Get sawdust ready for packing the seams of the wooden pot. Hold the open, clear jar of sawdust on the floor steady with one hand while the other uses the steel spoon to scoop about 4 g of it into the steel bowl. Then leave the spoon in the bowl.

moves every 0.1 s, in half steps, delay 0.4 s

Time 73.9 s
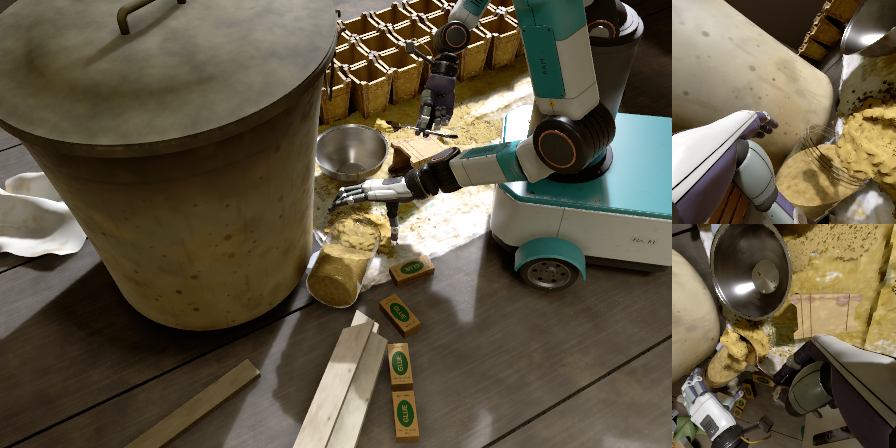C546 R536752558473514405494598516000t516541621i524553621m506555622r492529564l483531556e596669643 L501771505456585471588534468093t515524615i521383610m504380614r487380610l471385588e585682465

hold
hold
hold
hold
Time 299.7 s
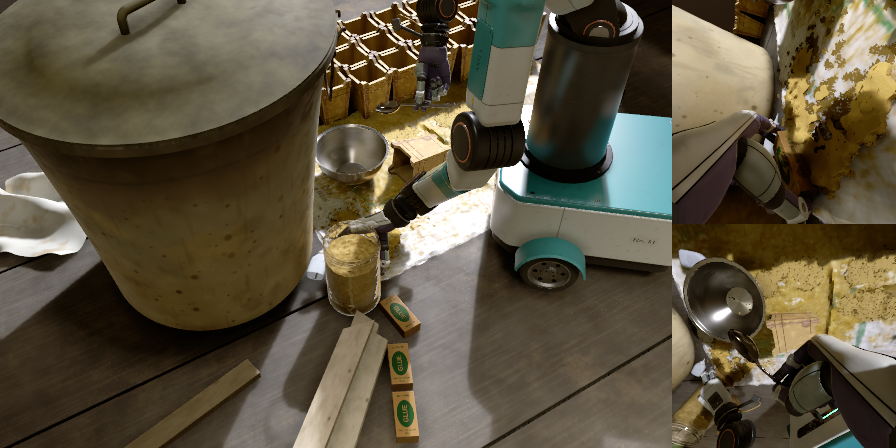C546 R536747574477530407516595527000t516542621i525555621m506555622r492529564l483531556e576652660 L499798501476584451589500455090t515506622i524398620m506404623r492472565l483470557e553688471

hold
hold
hold
L500500500
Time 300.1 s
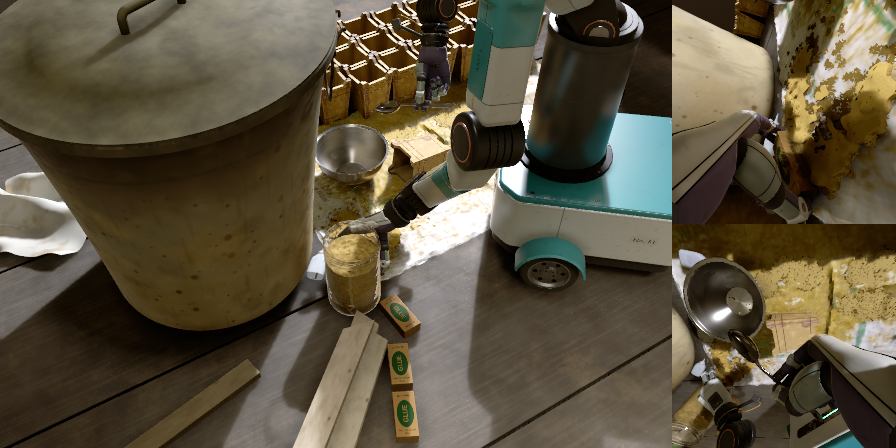C546 R536747574477530407516595527000t516542621i525555621m506555622r492529564l483531556e576652660 L499798501476584451589500455090t515506622i524398620m506404623r492472565l483469557e553688471

hold
L500498500
hold
hold
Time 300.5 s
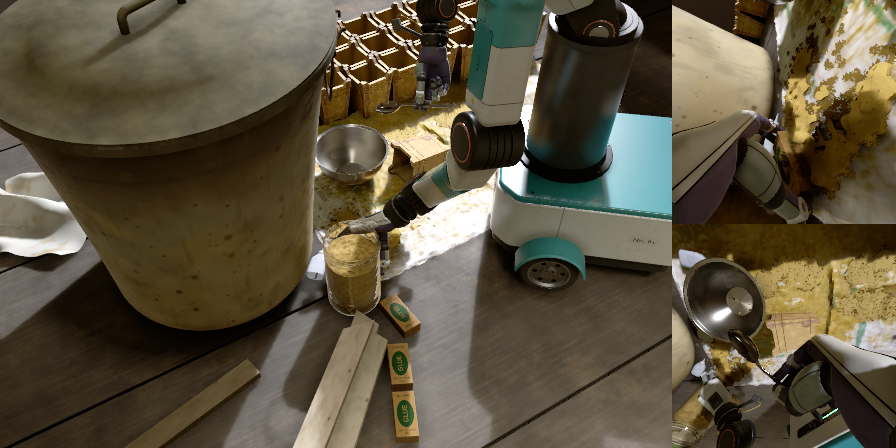C546 R535747574477530407516595527000t516542621i525555621m506555622r492529564l483531556e576652660 L499798501476584451589500455090t515506622i524398620m506404623r492472565l483469557e552688471

hold
Lt499491501i501503501r500499498l501500500
hold
Rt501511495
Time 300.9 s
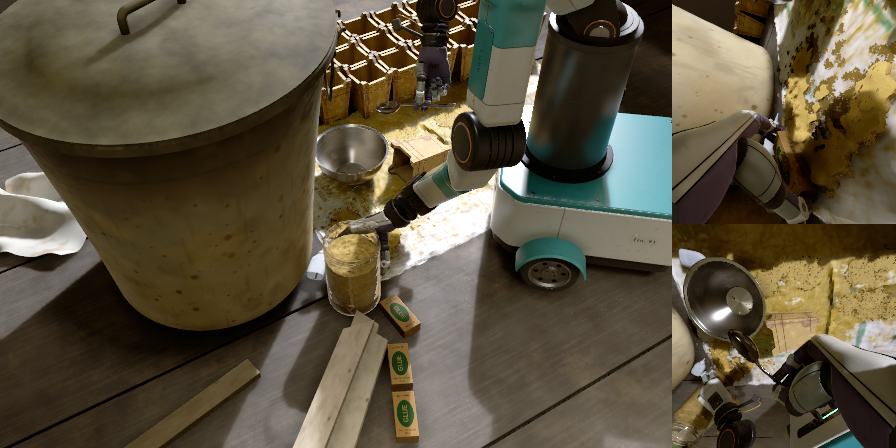C546 R536747574477530407516595527000t516542621i525555621m506555622r492529564l483531556e576652660 L499798501476584451589500455090t515506622i524398620m506404623r492472565l483469557e553688471

hold
hold
L500500500
Lt501491501i499504501
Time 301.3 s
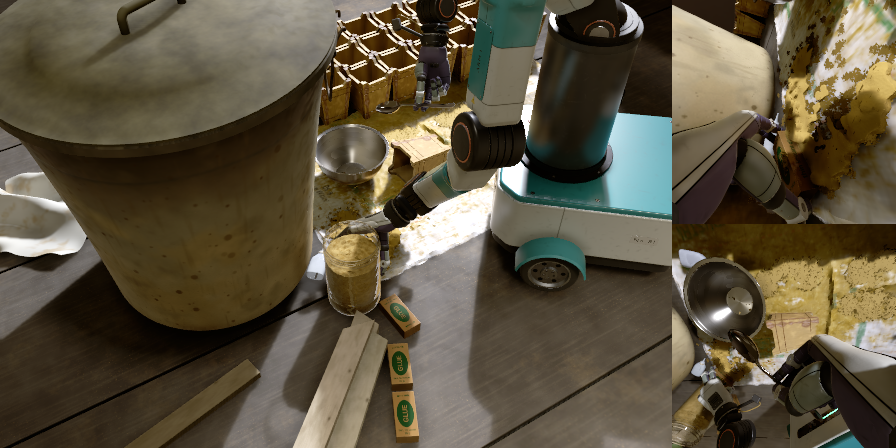C546 R536747574477530407516595527000t516542621i525555621m506555622r492529564l483531556e576652660 L499798501476584451589500455090t514506622i524398619m506404623r492471564l483469556e553688471

hold
hold
hold
hold
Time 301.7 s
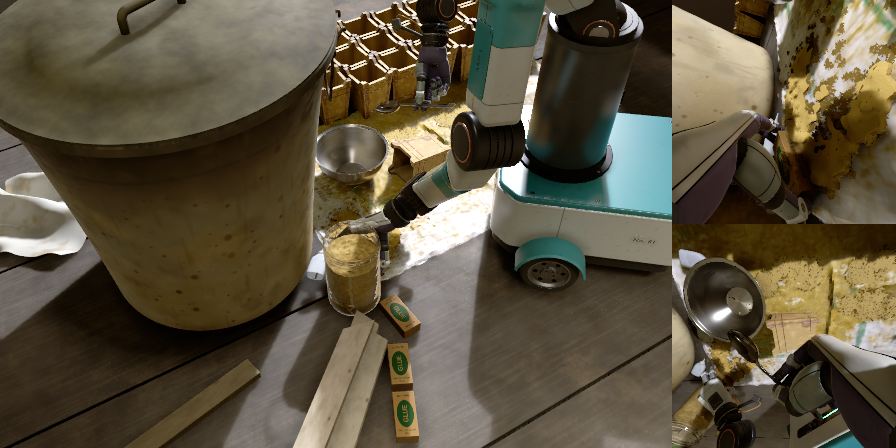C546 R535747574477530407516595527000t516542621i525555621m506555622r492529564l483531556e576652660 L499798501476584451589500455090t514506622i525398619m506404623r492471564l483469556e552688471

hold
hold
hold
hold
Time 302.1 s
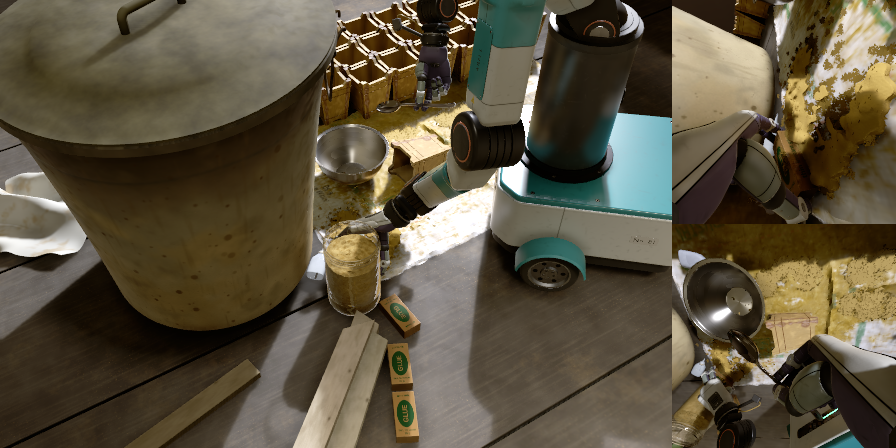C546 R536747574477530408516595527000t516542621i525555621m506555622r492529564l483531556e577652660 L499798501476584451589500455089t515505622i524398619m506404623r492471564l483469556e553688471

hold
hold
hold
Rt500511495i497492497m500497499
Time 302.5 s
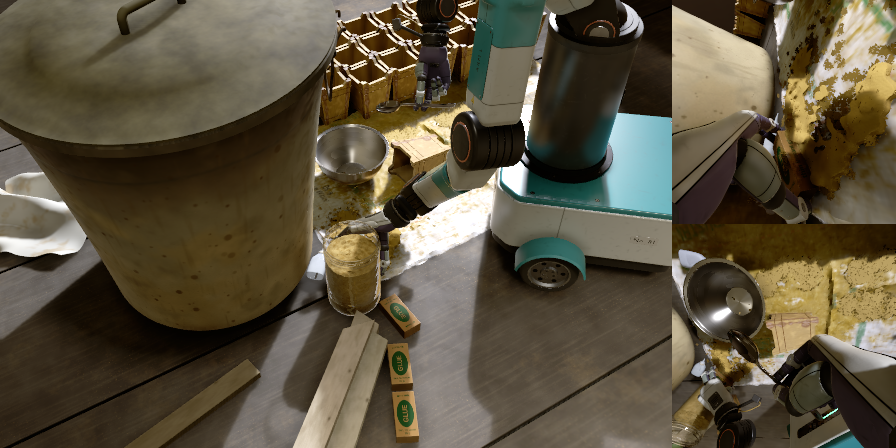C546 R536747574477530408516595527000t516542621i525555621m506555622r492529564l483531556e576652660 L499798501476584451589500455089t515505622i524398619m506404623r492471564l483469556e552688471

hold
hold
hold
Lt502491502i500502501m499504501
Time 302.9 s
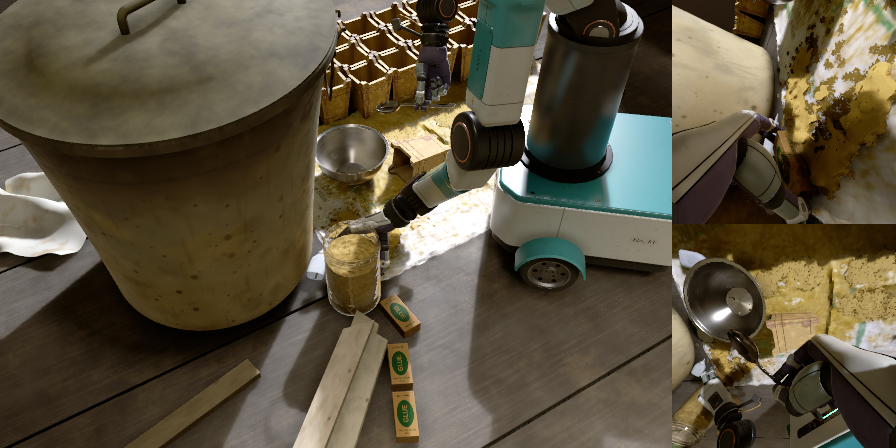C546 R536747574477530407516595527000t516542621i525555621m506555622r492529564l483531556e576652660 L499798501476584451589500455089t515505622i524398619m506404623r492471564l483469556e552688471

hold
hold
hold
L500498500
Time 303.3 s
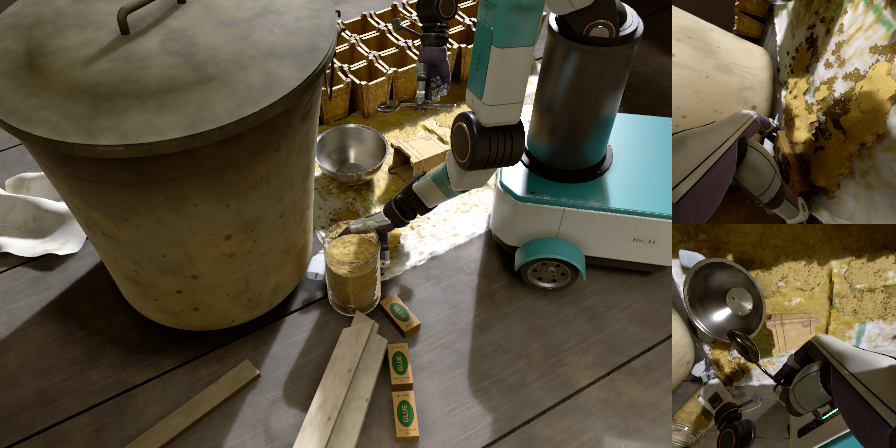C546 R536747574477530407516595527000t515542620i523555621m507555622r492529564l483531556e576652660 L499798501476584451589500455089t515505622i524398619m506404623r492471564l483469556e552688471

Lt499491501m500503500
hold
hold
hold
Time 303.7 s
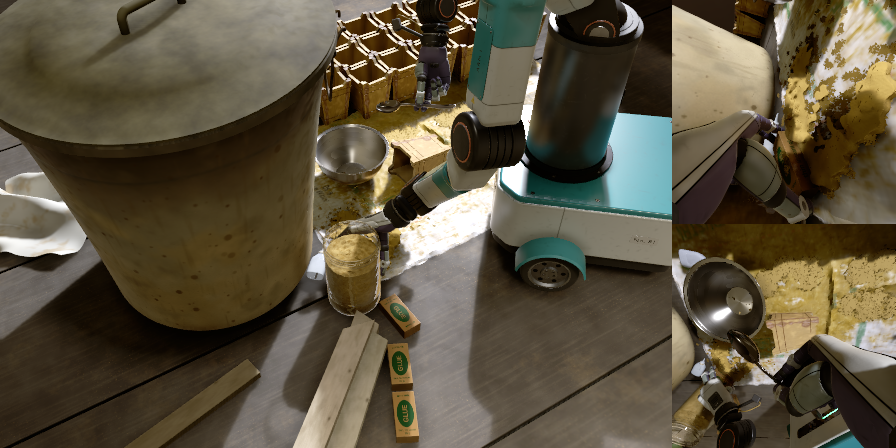C546 R536747574477530407516595527000t515542620i523555621m507555622r492529564l483531556e576652660 L499798501476584451589500455090t516506623i524397619m506404624r492471564l483469556e553688471

hold
hold
hold
L503498508508500497500
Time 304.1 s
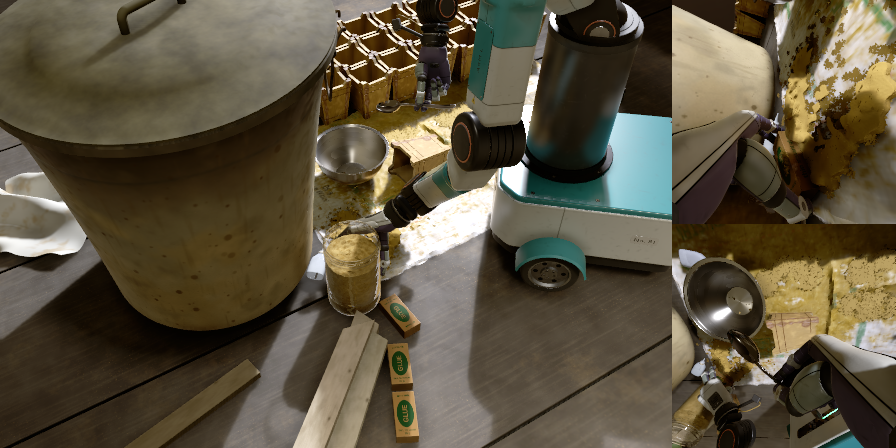C546 R536747574477530407516595527000t515542620i523555621m507555622r492529564l483531556e576652660 L499798501476584451589500455090t515506623i524397619m506404623r492471564l483469556e553688471

L507496516514500495500
L509496519514500493500
L512496521514500493500
L512492521514500495500e497496486
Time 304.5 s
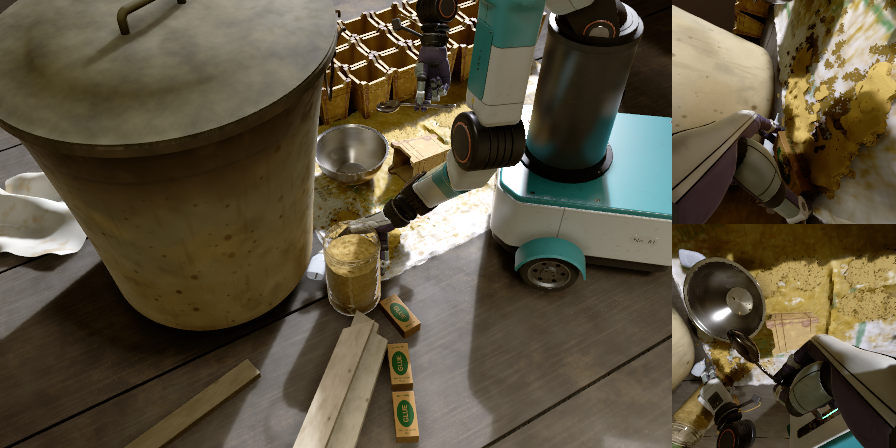C546 R536747574477530407516595527000t515542620i523555621m507555622r492529564l483531556e576652660 L499798501476584451589500455090t515506622i524397619m506404623r492471564l483469556e553688471

L511488519510500495500
L507472512498500500500
L510458501486500507500
L531462484479500510500
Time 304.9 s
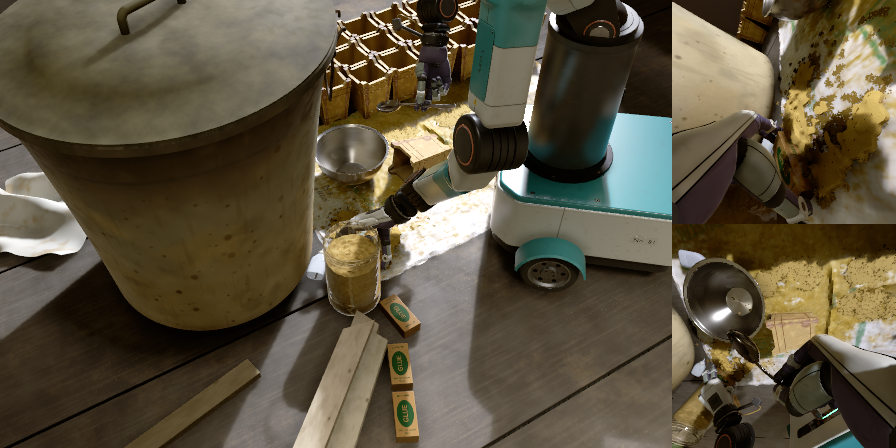C546 R536747574477530408516595527000t515542620i523555621m507555622r492529564l483531556e577652660 L501797505480589460589500455090t515505622i524397619m506404623r492471564l483469556e553688469

L556472468477500512500
L569482461477500512500
L567488461479500512500
L550494470485500509500
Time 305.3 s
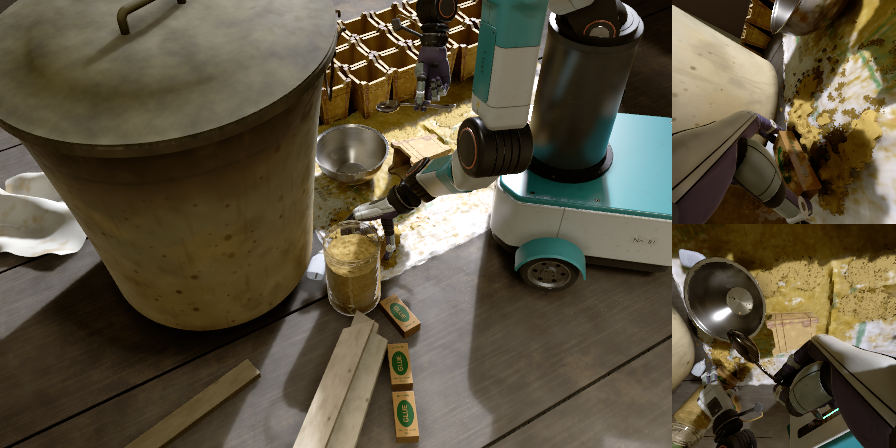C546 R535747574477530407516595527000t515542620i523555621m507555622r492529564l483531556e576652660 L503791508479589459589500455090t515505622i524398619m506404623r492471564l483469556e555686465

L533496482490500505500
L515498491494500502500
Rt501510496i499492498m499495498
hold
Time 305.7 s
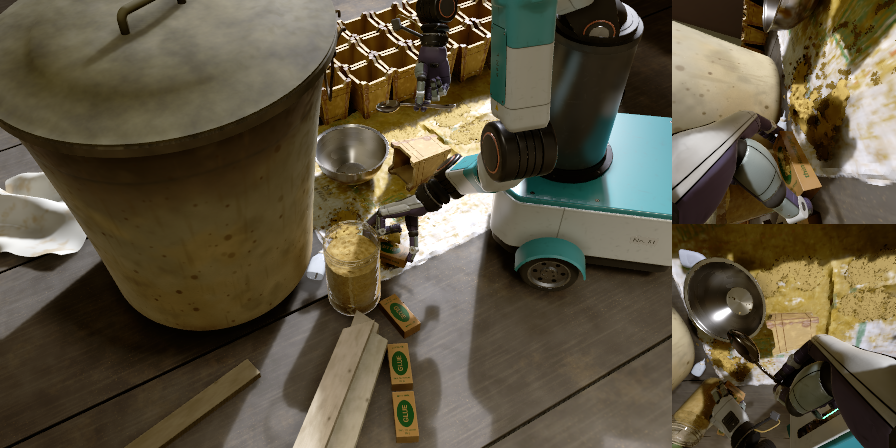C546 R536747574477530407516595527000t515542620i523555621m507555622r492529564l483531556e576652660 L516787499472579445589500455090t515505622i524398619m506404623r492471564l483469556e564685462

hold
hold
hold
L493500509500506498500
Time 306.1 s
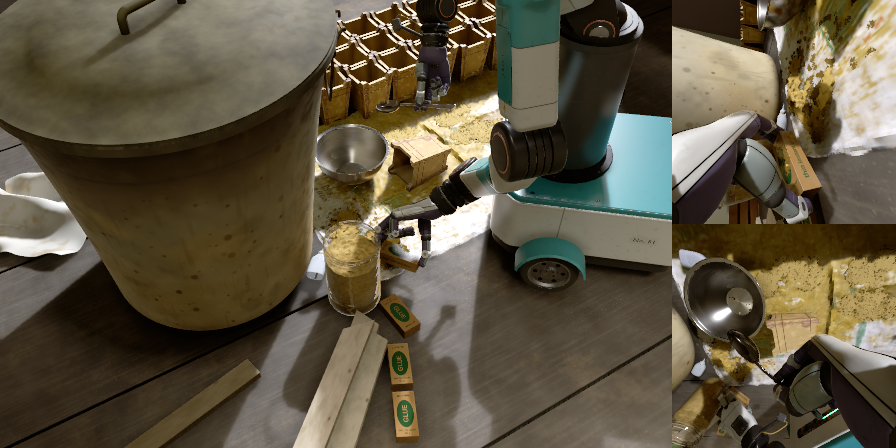C546 R536747574477530407516595527000t515542620i523555621m506555622r492529564l483531556e576652660 L520786497470575441589500455090t515505622i524398619m506404623r492471564l483469556e567685462

L481500519502514498500
L468502528502524498500e468500494
L462504535502530498500
L457504539502532498500
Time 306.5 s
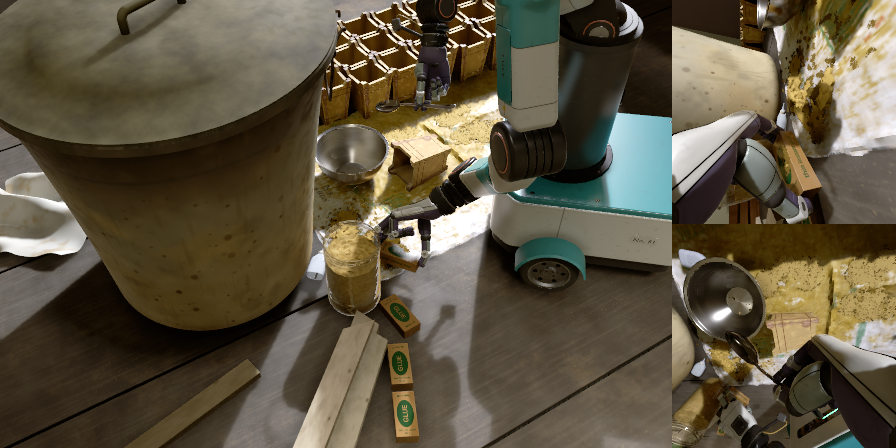C546 R536747574477530407516595527000t515541621i524554621m506555622r492529564l483531556e576652660 L520786496471575441589500455090t515505622i524398619m506404623r492471564l483469556e567685462

L455504541502534498500
L455504539502534496500
L457502539504534496500
L455502539504534498500
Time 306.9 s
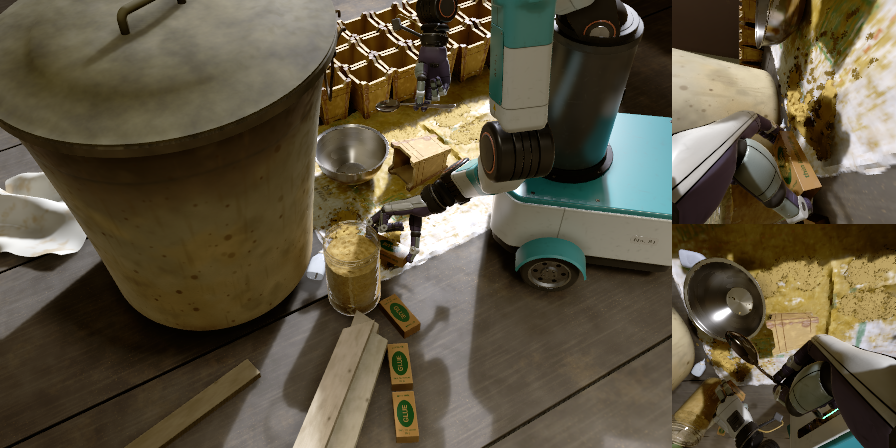C546 R535747574477530407516595527000t515541621i524554621m506555622r492529564l483531556e576652660 L514787503463576447581499441090t515505622i524398619m506404623r492471564l483469556e561685461

L455504539504534498500
L455504539504534496500
L453502539502534496500
L453504538502532498500
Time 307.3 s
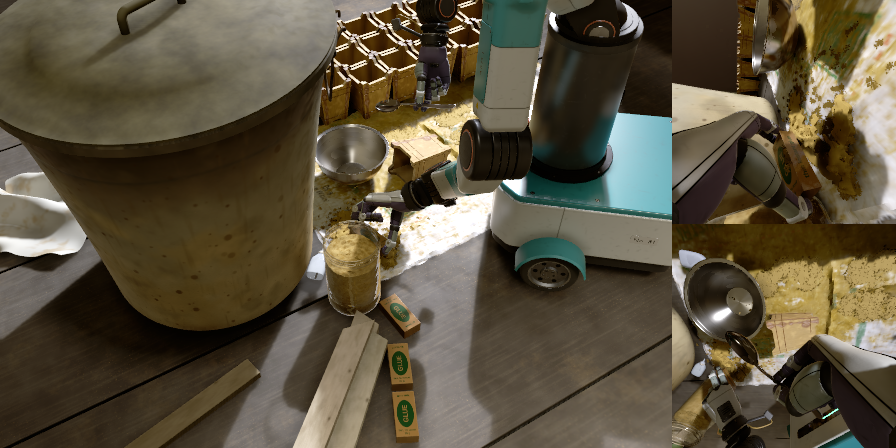C546 R535747574477530407516595527000t515541621i524554621m506555622r492529564l483531556e576652660 L504788512452578460563498422090t515505622i524398619m506404623r492471564l483469556e553685461

L453504540504532498500e447494518
L453504540504534496500e443492522
L453502540504534496500e446492528
L463506537502528498500e450492536
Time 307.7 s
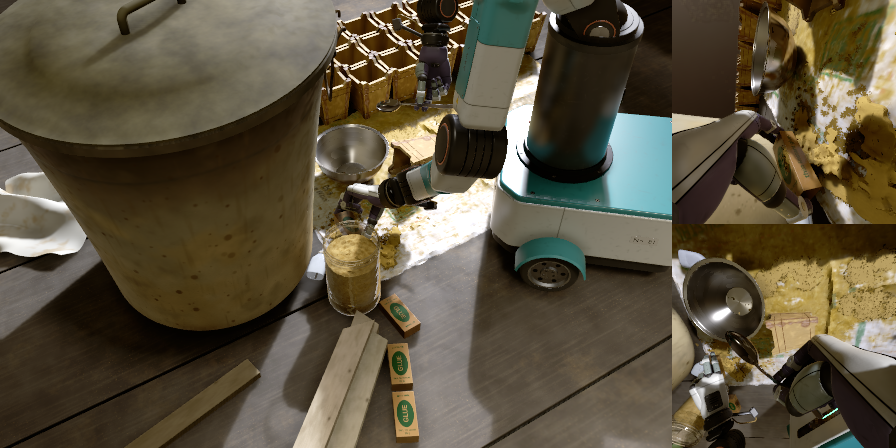C546 R536747574477530408516595527000t515541621i524554621m506555622r492529564l483531556e577652660 L493789522445580475541499409090t515505622i524398619m506404623r492471564l483469556e543684463

R502500500 L470512532502522498500
L480518528502516498500
L487524521500510500500
L495528516500504500500
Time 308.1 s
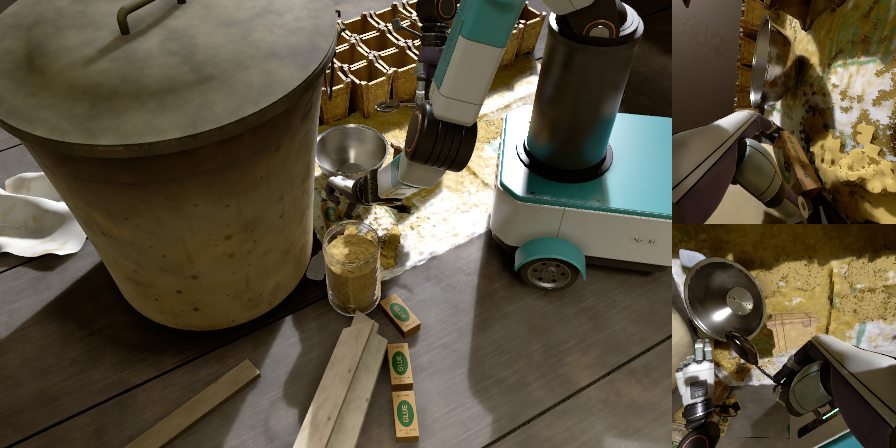C546 R535747574477530407516595527000t515541621i524554621m506555622r492529564l483531556e576652660 L483790531443581491516500401090t515505622i524398619m506404623r492471564l483469556e531683468

L501524508
L514514499500496500500
L526504492500492500500
L533500488500490500500
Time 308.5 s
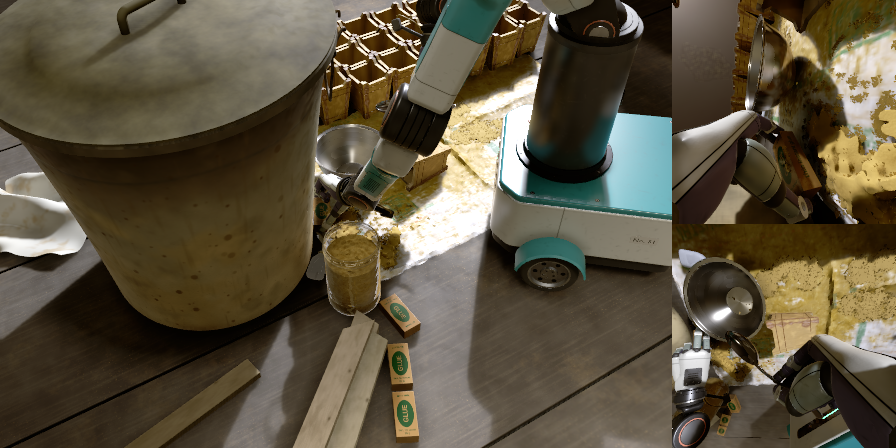C546 R536747574477530407516595527000t515541621i524554621m506555622r492529564l483531556e576652660 L478794537442582499503501400090t515505622i524398619m506404623r492471564l483469556e523683480

L535500487500490500500
L535500489500490500500t502491501i499504501
L533500488500490500500
L529500490500492500500
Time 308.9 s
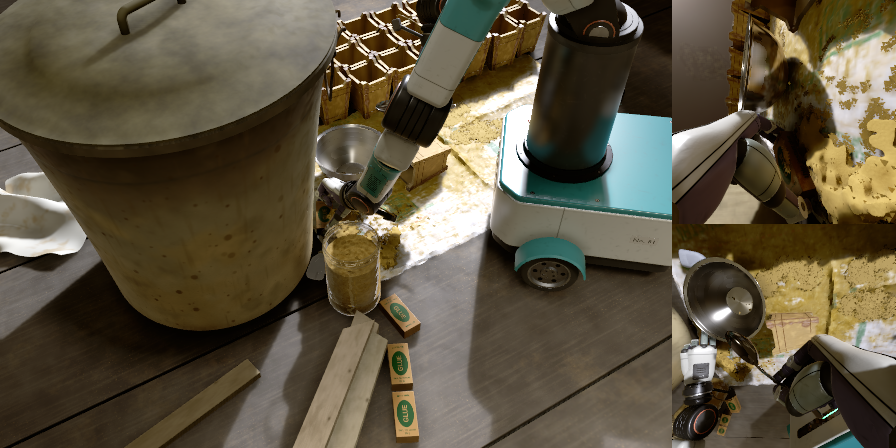C546 R536747574477530407516595527000t515541621i524554621m506555622r492529564l483531556e576652660 L480798537442582497506501400090t514505622i524398619m506404623r492471564l483469556e525684485

L523496490500492500500
R500498500 L511486491500494500500
L495474488500494500500
L479466487
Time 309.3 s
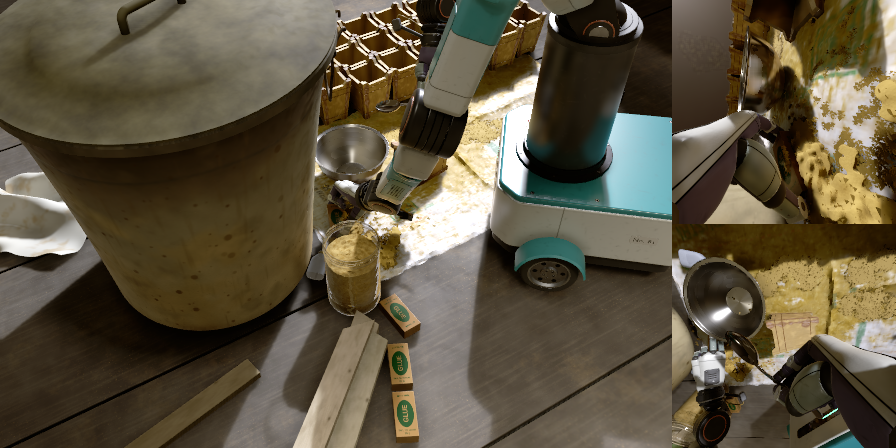C546 R536747574477530407516595527000t515541621i524554621m506555622r492529564l483531556e576652660 L488798535443582493513500401089t514505622i523398620m506404623r492471564l483469556e532686479

L473466488502496500500
L461474487502494502500
L453486485500494502500
L457492489500496500500
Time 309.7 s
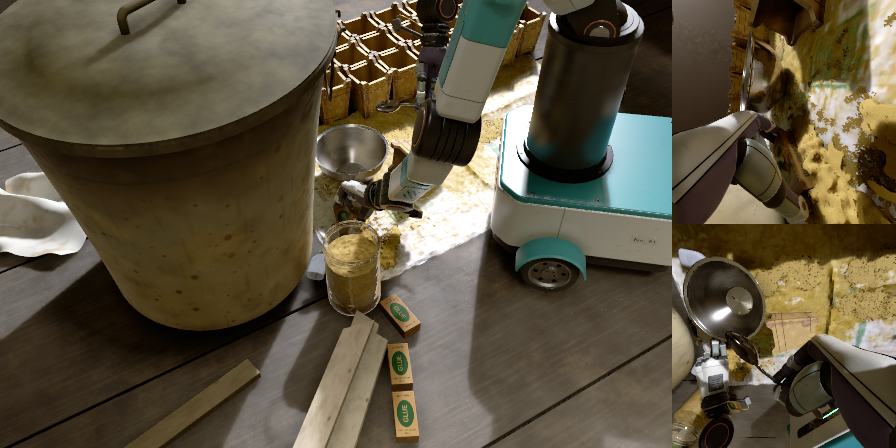C546 R536747574477530407516595527000t515541621i524554621m506555622r492529564l483531556e576652659 L490795532444582489519500402089t516505622i523398620m506404623r492471564l483469556e536686472

L473496490500496500500
L488498495
hold
hold
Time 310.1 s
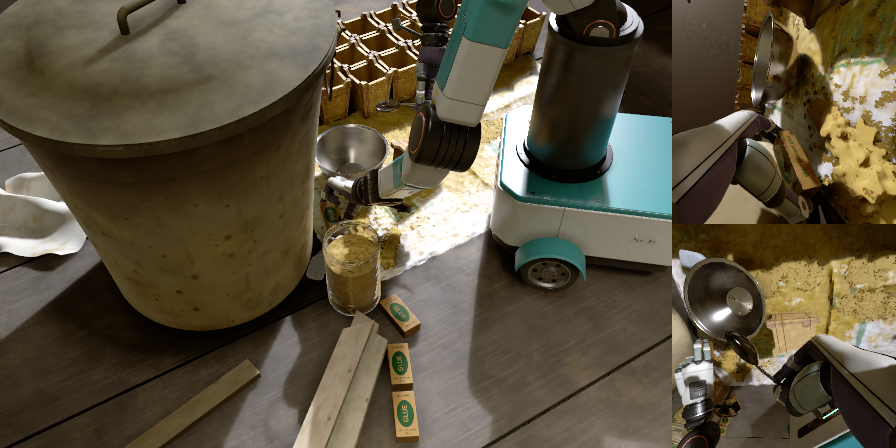C546 R536747574477530407516595527000t515541621i524554621m506555622r492529564l483531556e576652660 L482790529444582488522501402089t516505622i523398620m506404623r492471564l483469556e534684468

hold
hold
hold
L493508511
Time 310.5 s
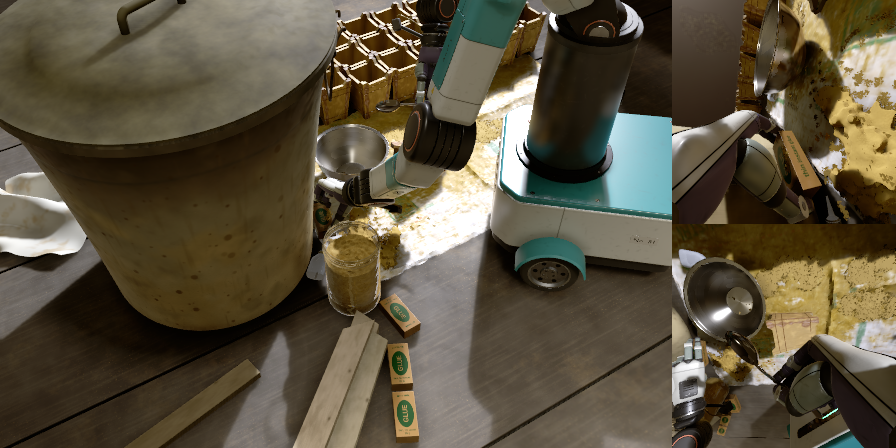C546 R536747574477530407516595527000t515541621i524554621m506555622r492529564l483531556e576652660 L479789528444582487524501403089t516505622i523398620m506404623r492471564l483469556e532683468

R500500500 L486518521
L486524521
L489528515
L493528509
